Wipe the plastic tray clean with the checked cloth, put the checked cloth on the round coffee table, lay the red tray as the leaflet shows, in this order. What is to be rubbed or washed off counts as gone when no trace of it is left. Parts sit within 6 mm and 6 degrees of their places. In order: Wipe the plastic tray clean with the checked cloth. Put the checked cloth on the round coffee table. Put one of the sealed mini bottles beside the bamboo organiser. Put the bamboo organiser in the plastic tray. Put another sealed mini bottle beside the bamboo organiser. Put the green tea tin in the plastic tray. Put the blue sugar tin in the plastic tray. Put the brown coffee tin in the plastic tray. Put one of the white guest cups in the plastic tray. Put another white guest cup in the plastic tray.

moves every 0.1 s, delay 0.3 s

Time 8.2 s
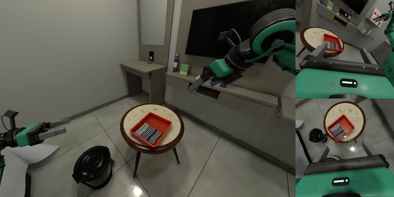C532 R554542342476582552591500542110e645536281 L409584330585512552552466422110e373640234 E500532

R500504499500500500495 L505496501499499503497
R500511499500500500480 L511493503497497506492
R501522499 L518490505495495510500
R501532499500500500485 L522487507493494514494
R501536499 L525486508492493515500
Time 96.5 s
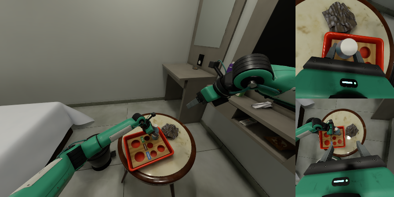C532 R553564342476582551591500543076e648546280 L514659379557580518530500405057e412619310 E500532

L495495498
L490490497
L484483495
L479477493
L475471490500497500500
L474467488500494500503
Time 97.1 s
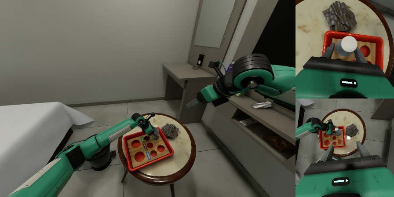C532 R553564342476582551591500543076e648546280 L512658378557580518530500405065e409619310 E500532

L473463486500491500500
L471461484499490500500
L470460483499489501500
L470459484500489501500
L471459484500489500500
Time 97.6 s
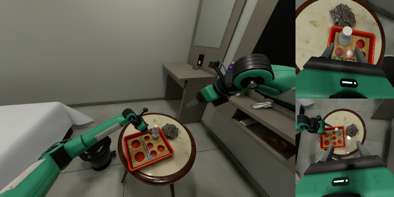C532 R553564342476582551590500543076e648546280 L500642373555580523538500407068e395614307 E500532

L471460484499489500500
L470460483499489501503
L470459483499489501500
L470459483499489500500
L470459484500489500500
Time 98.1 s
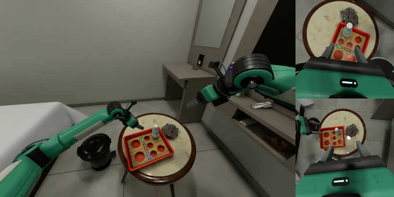C532 R553564342476582551590500543076e648546280 L484620364549581533556500417068e381606303 E500532

L470460484500489501500
L471459483499489501500
L471459483499489500503
L470459483499489500500
L470459483499489501500
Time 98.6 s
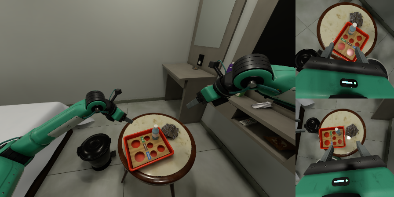C532 R553564342476582551590500543076e648546280 L468598355540581542573500431071e370595299 E500532

L471460484500489501500
L472462485500489500500
L475466486499490500500
L482475489499493501500e493481496
R500499499e500497499 L489485494500496501500e492481493
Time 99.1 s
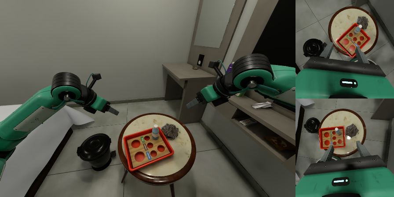C532 R553564342476582551591500543076e648546280 L452576346530581549585500448074e362582295 E500532

L495493497e494487494
Le498497498
hold
hold
hold
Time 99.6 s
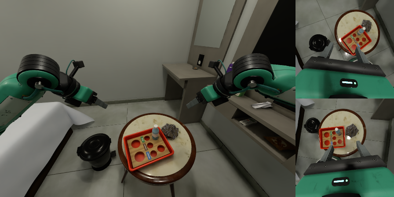C532 R553563342476582552591500543076e648545280 L443564342524582552591500458074e357572292 E500532

hold
L501499499
hold
hold
hold
B499499497
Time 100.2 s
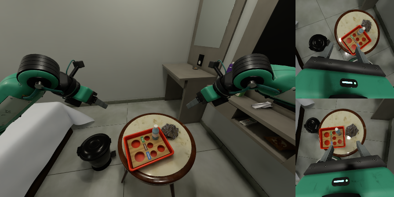C532 R553564342476582551591500543076e648545279 L444564342524582552591500458074e357572292 E500532

B494495488
L501499498 B488490474
B481485461
B476482449
B471478440
B468476433
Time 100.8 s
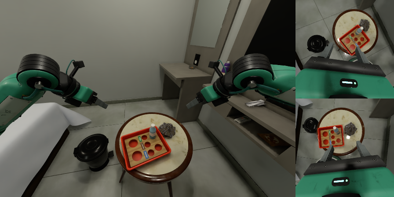C532 R553564342476583551591500542076e649545279 L444565341525582552591500458074e358572291 E500532

B465475428
B464474425
B465474427
B467476431
B470478437
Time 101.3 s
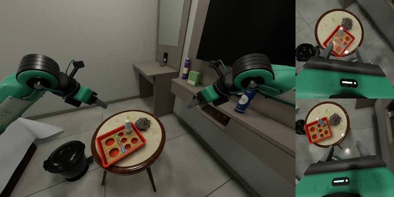C532 R553564342476582551591500543076e648545279 L444564341524582552591500458074e357572292 E500532

B475481446
B480484457
B486489470
B493494484
B498496492
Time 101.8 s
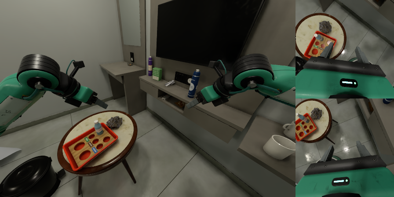C532 R553564342476582552590500543076e647545280 L444564342524582552591500458074e357572292 E500532

B498490488
B496480477
B493468465
B491459453
B489451443
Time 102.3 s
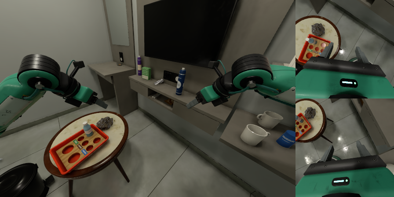C532 R553564342476583551590500543076e649545279 L444565342525582552591499458074e359572292 E500532

B487445436
B486440431
B485437426
B484436425
B484437426
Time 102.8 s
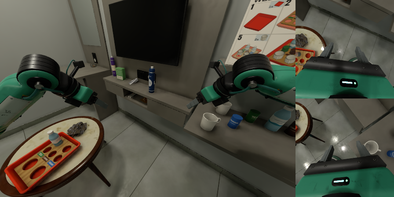C532 R553564342476582551591500542076e649545279 L444565341524582552591500458074e358572292 E500532

B485440429
B486445435
B488451443
B491459452
B494468463
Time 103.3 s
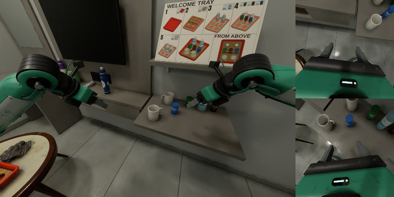C532 R553564342476582551590500543076e648545279 L444564341524582552591500458074e357572292 E500532

B496478475
B498489487
hold
hold
hold
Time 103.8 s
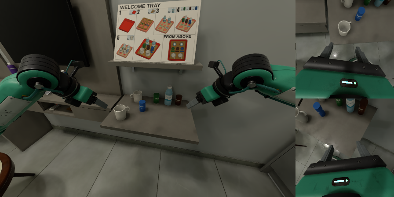C532 R552564342476582551590500543076e647545280 L443564342524582552591500458074e356572292 E500532

hold
hold
hold
R499502503501500500500
R499506509502499501500
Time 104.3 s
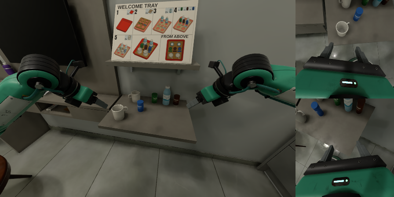C532 R553564342476582551591500543076e648545279 L444564342524582552591500458074e357572292 E500532

R498513519503498502500
R497518527505498503503
R495523533506497503500
R495526537507496504500
R495526539507496504500e497516509
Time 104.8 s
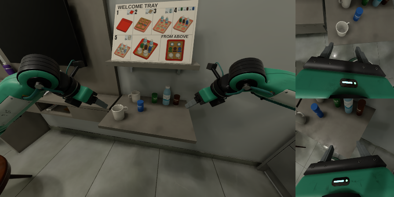C532 R553567347474581553590500544076e648547280 L444564342524582552591500458074e357572292 E500532

R495525540507497504500e496513510
R493520542508497504500
R491515544507497504500
R489508545506497503500
R488503546506498503500
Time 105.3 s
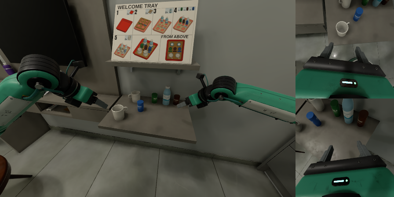C532 R550581368465572560587501549079e646555285 L444564342524582552591500458074e357572292 E500532

R489499543506498503500e483504522
R491498537505498502500e484502519
R493498525503499502500e487503515
R495499515502500501500e492504509
R498497507502500501500e496500504
